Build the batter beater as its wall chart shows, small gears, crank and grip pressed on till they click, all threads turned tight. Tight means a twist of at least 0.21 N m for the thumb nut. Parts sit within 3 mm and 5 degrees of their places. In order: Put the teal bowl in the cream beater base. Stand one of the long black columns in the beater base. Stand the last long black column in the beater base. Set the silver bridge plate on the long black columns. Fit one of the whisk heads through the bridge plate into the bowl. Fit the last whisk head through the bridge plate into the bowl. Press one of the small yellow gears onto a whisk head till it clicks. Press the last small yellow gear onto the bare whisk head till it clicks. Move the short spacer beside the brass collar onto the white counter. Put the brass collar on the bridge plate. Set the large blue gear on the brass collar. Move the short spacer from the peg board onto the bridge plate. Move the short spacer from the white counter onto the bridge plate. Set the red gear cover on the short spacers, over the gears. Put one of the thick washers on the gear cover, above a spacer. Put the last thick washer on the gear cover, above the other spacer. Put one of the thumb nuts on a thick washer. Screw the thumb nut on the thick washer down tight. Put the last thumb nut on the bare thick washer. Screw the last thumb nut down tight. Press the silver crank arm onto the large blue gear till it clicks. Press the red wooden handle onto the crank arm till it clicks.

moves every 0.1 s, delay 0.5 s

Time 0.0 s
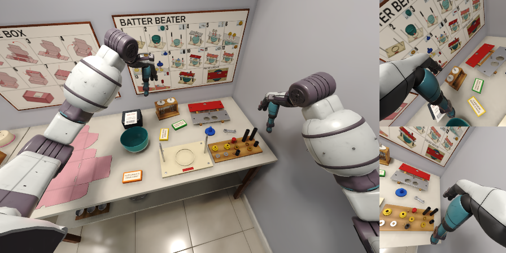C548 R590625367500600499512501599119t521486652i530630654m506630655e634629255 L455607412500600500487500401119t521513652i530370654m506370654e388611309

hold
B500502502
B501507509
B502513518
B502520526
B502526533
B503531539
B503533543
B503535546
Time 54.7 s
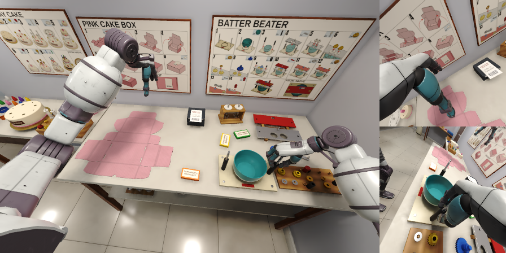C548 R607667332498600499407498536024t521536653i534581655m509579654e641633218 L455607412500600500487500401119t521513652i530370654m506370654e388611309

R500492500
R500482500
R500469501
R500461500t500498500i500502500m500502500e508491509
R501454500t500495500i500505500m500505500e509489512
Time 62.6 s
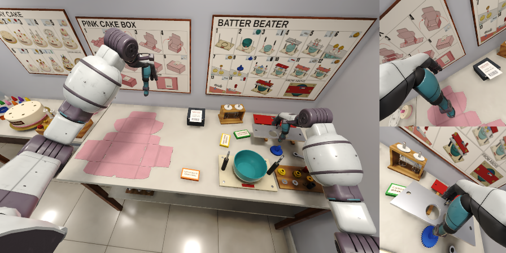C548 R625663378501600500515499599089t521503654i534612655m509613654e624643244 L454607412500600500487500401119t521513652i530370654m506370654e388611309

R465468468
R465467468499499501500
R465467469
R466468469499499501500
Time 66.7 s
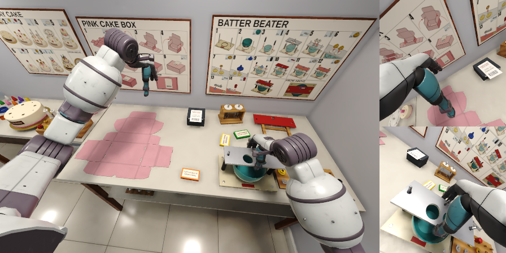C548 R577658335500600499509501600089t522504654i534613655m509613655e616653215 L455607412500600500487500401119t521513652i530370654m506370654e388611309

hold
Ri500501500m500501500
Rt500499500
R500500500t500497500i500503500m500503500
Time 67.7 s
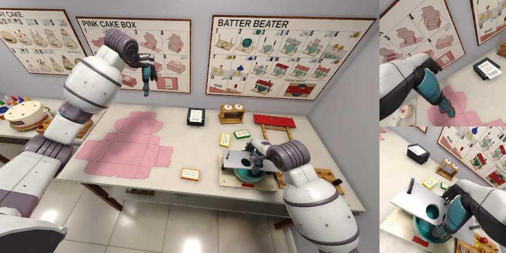C548 R577663335501600499509501600097t522499653i534617655m509617655e616653212 L455607412500600500487500401119t521513652i530370654m506370654e388611309

R500483500
R500472500
R500467500
R499468500
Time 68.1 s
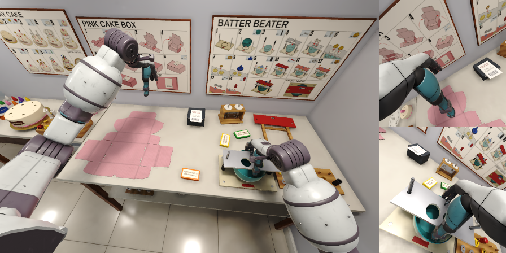C548 R577663335501600499509501600107t522494653i534622655m509622655e616653212 L455607412500600500487500401119t521513652i530370654m506370654e388611309

R499473500
R500480500
R500485500
R500489501
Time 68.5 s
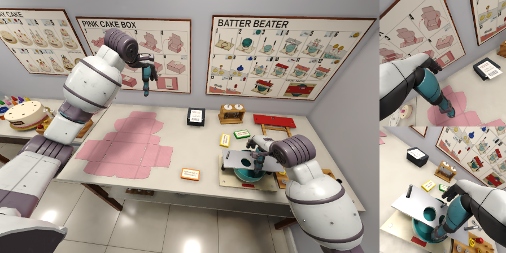C548 R577653335501600499509501600107t522494653i534622655m509622655e617652218 L455607412500600500487500401119t521513652i530370654m506370654e388611309

R500492501
R500496500
hold
hold
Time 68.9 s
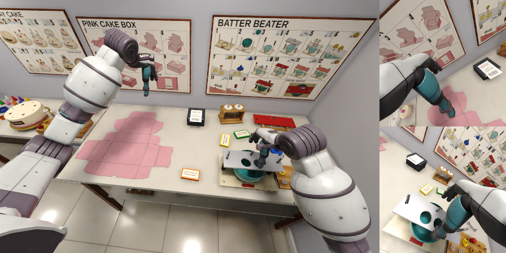C548 R577644335501600499509501600107t522494653i534622655m509622655e619651224 L455607412500600500487500401119t521513652i530370654m506370654e388611309

hold
Ri499500500m500498500
Rt499498500i496502500m499483498
Rt499495499i492505499m498450479
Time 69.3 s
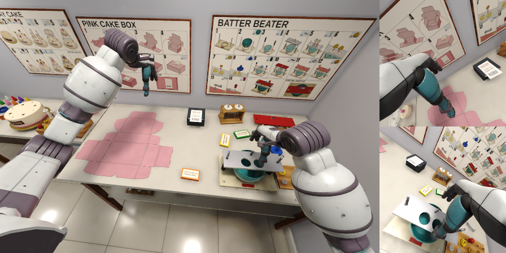C548 R577642335501600499509501600107t522494653i534622655m509622655e619651225 L455607412500600500487500401119t521513652i530370654m506370654e388611309

Rt500494499i492506499m499442456
Rt500494499i492505498m501456444
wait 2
Ri499500500m500499495
hold
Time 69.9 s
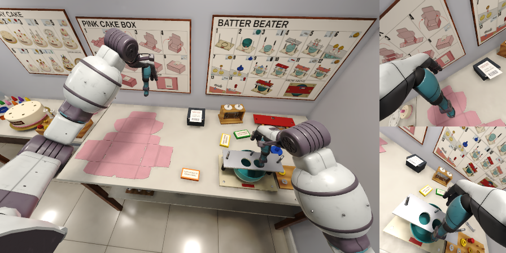C548 R577642335501600499509501600090t521490653i527627654m507573633e619651225 L455607412500600500487500401119t521513652i530370654m506370654e388611309

R500500501t500506501i499491502
R500500505500499500500t500510501i500488502
R499500511500498500500t500512501i500490501
R499501516500497500500t500511500i500492500
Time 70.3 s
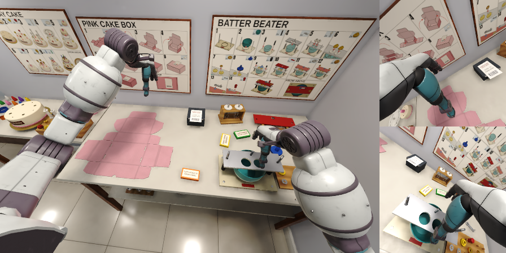C548 R577642335501600499509501600085t521486652i522630653m509554594e619651225 L455607412500600500487500401119t521513652i530370654m506370654e388611309

R499501519500496500500t500510500i500492500
R498501523500495500500t500510500i500490500
R498501527500494500500t500511500i500490500
R498501530501494500500t500511500i500490500e495497523
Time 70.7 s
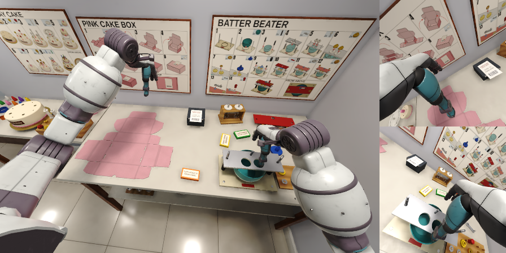C548 R577642337501600499508501600070t521496653i522618655m508554593e619650228 L455607412500600500487500401119t521513652i530370654m506370654e388611309

R498501531501493500500t500511500i500490500
R497501532501493500500t500511500i500489500
R497501533501493500500t500510500i501489500
R497501533500493501500t500509500i501489500
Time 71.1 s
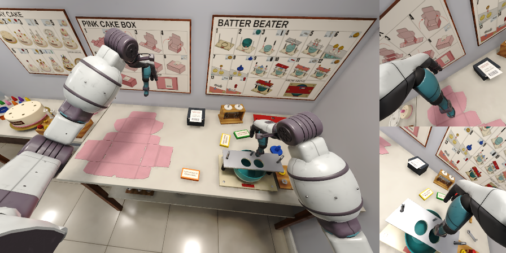C548 R576642347501600498500502600051t521509653i521607655m508554593e619649236 L455607412500600500487500401119t521513652i530370654m506370654e388611309

R497501533500493501500t500509500i501489500
R498501533501493500500t500509500i501489500
R497502532501493500500t500509500i500495500
R497501532501493501500t500503500i500496500
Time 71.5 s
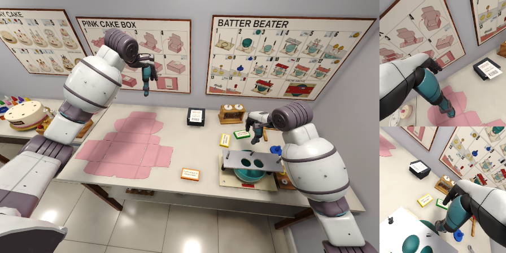C548 R575643360502600499490501600031t521522653i522593655m508554593e617647246 L455607412500600500487500401119t521513652i530370654m506370654e388611309

R497501533501493501500t500503500
R498501533501493500500t500502499i500496499
R498501533501494500500t501510497i502489497m500500497
R497501532501494500500t500501500i500501500m500501500
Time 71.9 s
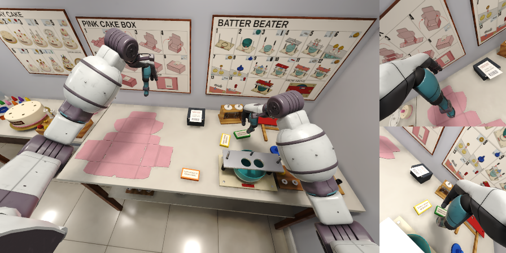C548 R574644374501600498480502598014t521533653i523581655m508554593e616643257 L455607412500600500487500401119t521513652i530370654m506370654e388611309

R497502532501493500500t500503500i500498500m500500499
R498501533501493500500t501507499i501494499m500500497
R497501533501493501500t500498501i500503501m500500501
R497501532501493501500i499506501m500500502
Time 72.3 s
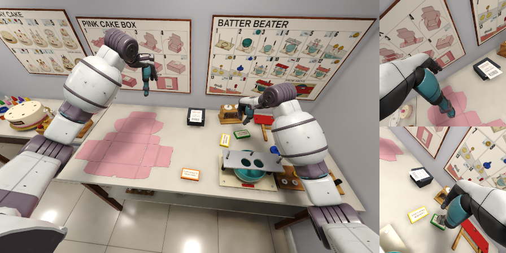C548 R573644388501600499470502595007t522538652i524576654m508554592e613639268 L455607412500600500487500401119t521513652i530370654m506370654e388611309

R498502532501493500500
R497501533501493500500
R497501533501493500500
R497501533501494500500
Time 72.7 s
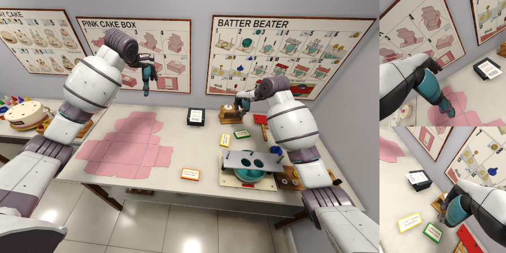C548 R572645402501600499460501592000t522543652i525572653m508554590e610633279 L455607412500600500487500401119t521513652i530370654m506370654e388611309

R497501532501494500500
R497501532501493500500
R497501531501493500500
R498503526501495500500
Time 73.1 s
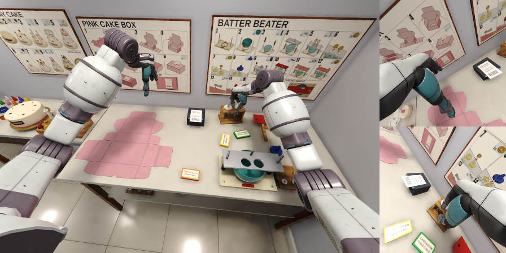C548 R571645416501600499451501587009t522537653i523579655m508555593e605626291 L455607412500600500487500401119t521513652i530370654m506370654e388611309

R498505520501496500500
R499507515501497500500
R499507512501498500500
R500508508
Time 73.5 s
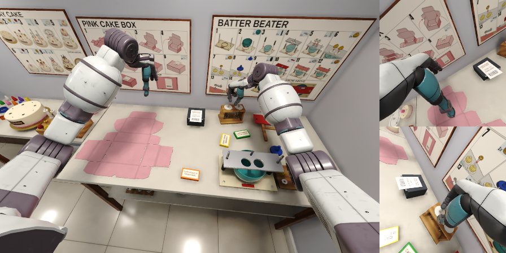C548 R570646430500600499442501582009t522537653i523579655m508555593e599616302 L455607412500600500487500401119t521513652i530370654m506370654e388611309

R500509504500499500500
R500508501
R500506500
R500506500
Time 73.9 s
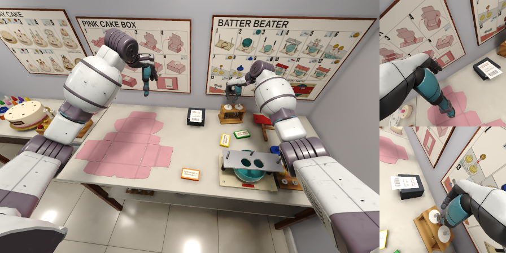C548 R569649437500600500438500579009t522537653i523579655m508555593e594610308 L455607412500600500487500401119t521513652i530370654m506370654e388611309

R500505500
hold
hold
hold
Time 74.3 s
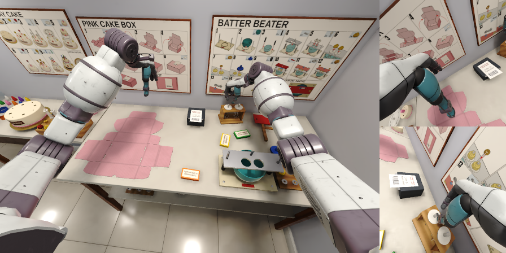C548 R569652438500600500438500578009t522537653i523579655m508555593e593610309 L455607412500600500487500401119t521513652i530370654m506370654e388611309

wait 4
R500507500
R499513499
R499517499
R500515500
R500511500
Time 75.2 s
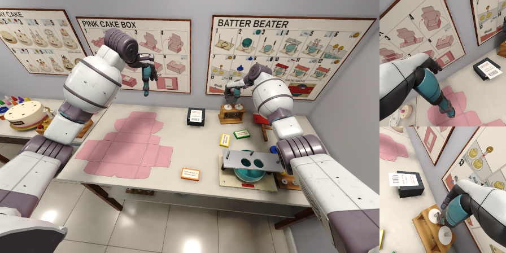C548 R569653438500600500438500578009t522537653i523579655m508555593e593610309 L455607412500600500487500401119t521513652i530370654m506370654e388611309

R500508499
hold
hold
hold
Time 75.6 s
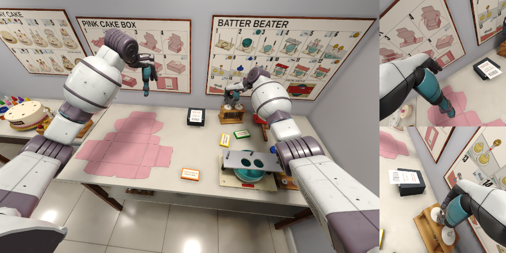C548 R569659438500600500438500578009t522537653i523579655m508555593e592612308 L455607412500600500487500401119t521513652i530370654m506370654e388611309

hold
hold
R500500501
Rt500503500i500499500
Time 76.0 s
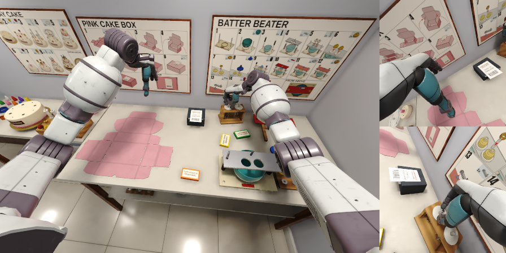C548 R569661438500600500438500578009t522537653i523579655m508555593e591613308 L455607412500600500487500401119t521513652i530370654m506370654e388611309

Rt500506500i501496500
hold
Rt499505500i500496500
Rt500505500i500496500
Rt500505500i500496500
Rt500501500i500499500
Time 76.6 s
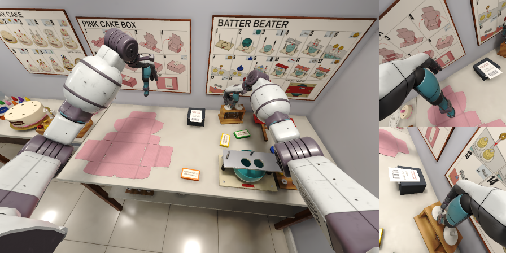C548 R569661438500600500438500578008t522538653i523578655m508555593e591612308 L455607412500600500487500401119t521513652i530370654m506370654e388611309

Rt500504498i500496499m500500499
Rt501509497i502492497m500499496
Rt501512496i502489496
Rm500500496
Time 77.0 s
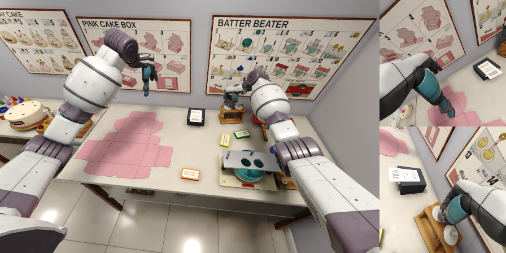C548 R569661438500600500438500578000t521544654i524574655m508555593e591612308 L455607412500600500487500401119t521513652i530370654m506370654e388611309

Rm500500496
Rm500500496
Rm500500496
hold
R500498500m500500496
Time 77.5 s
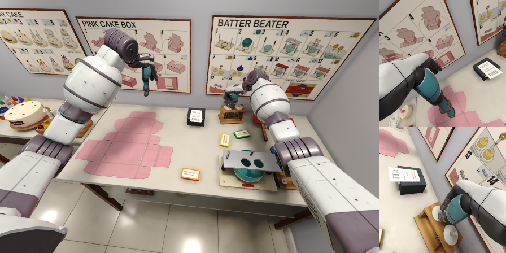C548 R569661438500600500438500578000t521546653i524572654m509554589e591612308 L455607412500600500487500401119t521513652i530370654m506370654e388611309

R500491500
R500480500m500500496
R500465500
R500453500500500500500m500501498
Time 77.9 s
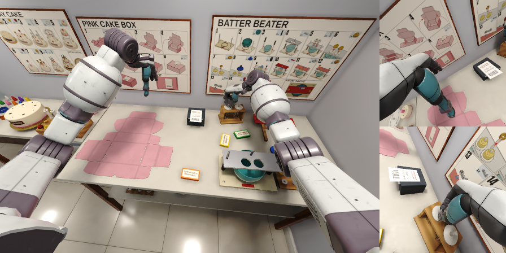C548 R569661438500600500438500578000t521546653i524573654m509554584e591612308 L455607412500600500487500401119t521513652i530370654m506370654e388611309

R500446500
R499445497500499500500
R499449486500498500500
R500456473499496500500
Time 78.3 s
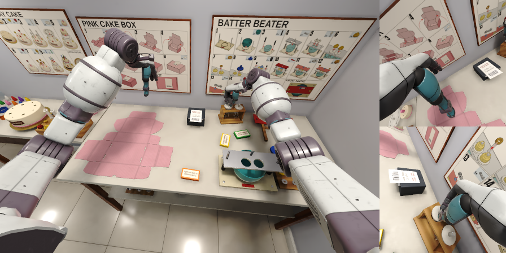C548 R569656438500600500438500578000t521546653i524573654m509554580e593611309 L455607412500600500487500401119t521513652i530370654m506370654e388611309

R502471458499494500500
R502484448499493500500
R502494443499492501500
R501495443499491501500
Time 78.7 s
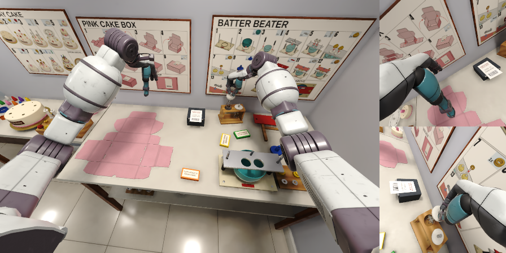C548 R569633437500600501437500578000t521546653i524573654m509555579e597606310 L455607412500600500487500401119t521513652i530370654m506370654e388611309

R501496443498491501500
R501497443498492500500
R501497443498492500500
R501497443498491501500
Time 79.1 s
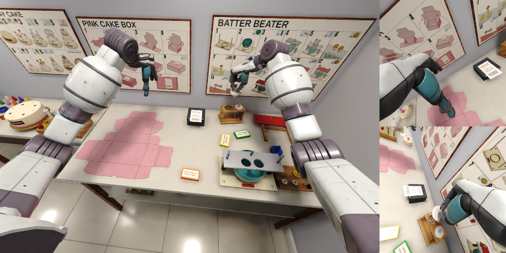C548 R569622419501600501431500572000t521546653i524573654m509555579e606615299 L455607412500600500487500401119t521513652i530370654m506370654e388611309

R501497443498491501500
R501497443498492501500e515513469
R501497443498492500500e514512469
R501496443498491500500e526503466
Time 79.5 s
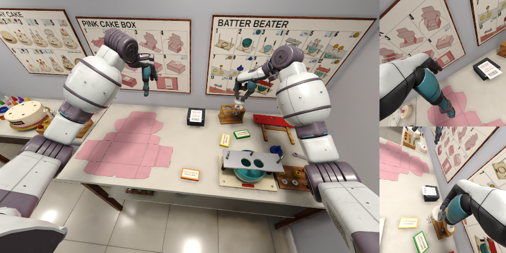C548 R569620395501600502423500564000t521546653i524573654m509555579e616623285 L455607412500600500487500401119t521513652i530370654m506370654e388611309

R501497443498491500500e535494464
R501498443498492501500
R501502444498492501500t502511497m500501500
R501508448498492501500
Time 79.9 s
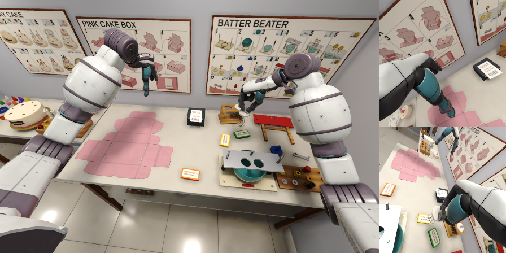C548 R570618371500600502416499554000t521546653i524573654m509555579e623629272 L455607412500600500487500401119t521513652i530370654m506370654e388611309

R500517462498494500500
R500525478
R500526490499498501500
R501521497499499501500
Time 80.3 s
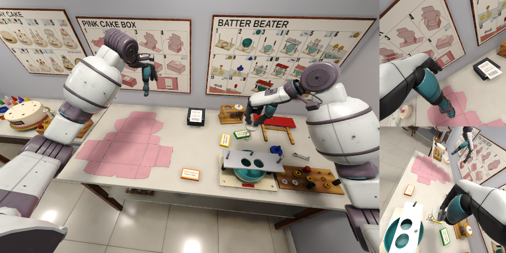C548 R570617347501600502410500544000t521546653i524573654m509555579e635628256 L455607412500600500487500401119t521513652i530370654m506370654e388611309

R501513500e496506493
R500509500
hold
hold
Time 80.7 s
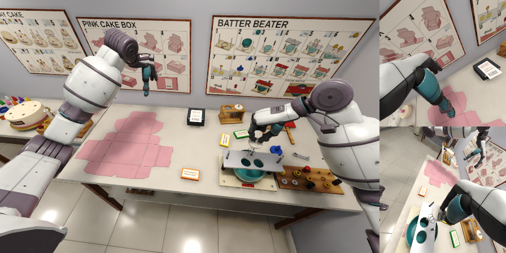C548 R570624333501600501407500537000t522546653i524573654m509556579e638631243 L455607412500600500487500401119t521513652i530370654m506370654e388611309

R500500500
hold
hold
hold
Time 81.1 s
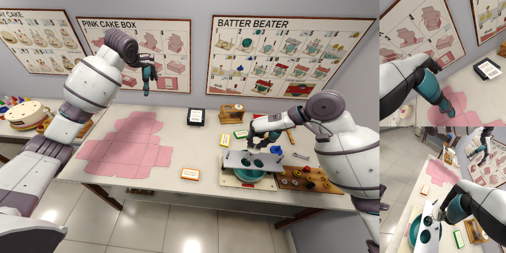C548 R570630333500600500407500537000t522546653i524573654m509556579e637633241 L455607412500600500487500401119t521513652i530370654m506370654e388611309

hold
R501504501
R502509502499500501500
R501515501
R500519500
R500525500
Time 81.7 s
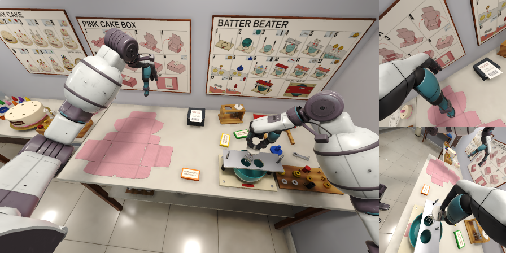C548 R570630332500600500407500537000t522546653i524573654m509556579e637633241 L455607412500600500487500401119t521513652i530370654m506370654e388611309

R501527500
R500528500
R500525500e494509489
R500521500
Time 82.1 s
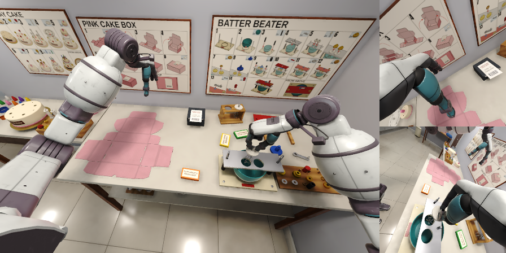C548 R570636333499600499407499537000t522546653i524573654m509556579e636635238 L455607412500600500487500401119t521513652i530370654m506370654e388611309

R500516500
R500510500
R500507500
hold
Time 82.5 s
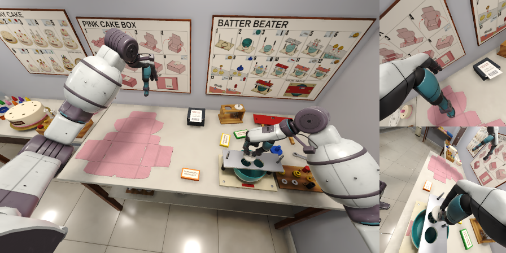C548 R570647333499600499407499537000t522546653i524573654m509556579e634638233 L455607412500600500487500401119t521513652i530370654m506370654e388611309

R500501500
hold
hold
hold
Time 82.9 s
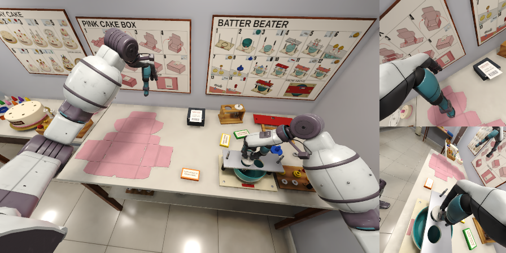C548 R570652333499600499407499537000t522546653i524573654m509556579e633639231 L455607412500600500487500401119t521513652i530370654m506370654e388611309

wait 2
R500503500500500501500
R500506500
R499508499
R500507499
R500506500
R500504501
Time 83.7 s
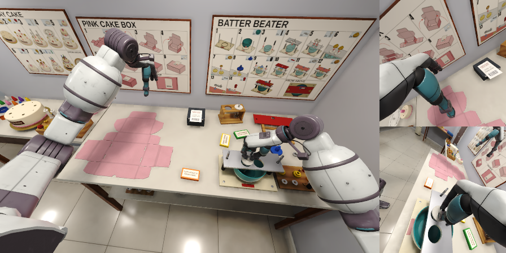C548 R571653333499600499407499537000t522546653i524573654m509556579e633639230 L455607412500600500487500401119t521513652i530370654m506370654e388611309

hold
R500500500
hold
hold
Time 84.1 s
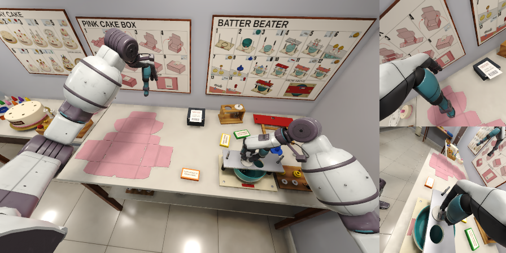C548 R570656333498600499407499537000t522546653i524573654m509556579e632640229 L455607412500600500487500401119t521513652i530370654m506370654e388611309

Rt501505499i500494499
Rt500499500i500499500
Ri500501500
R500501500
Rt501500500i500501500
Rt500499500i500501500
Rt500495500i499505500m500500501
Rt500492500i499506500m500501504
Rt500494500i499504500m500498508
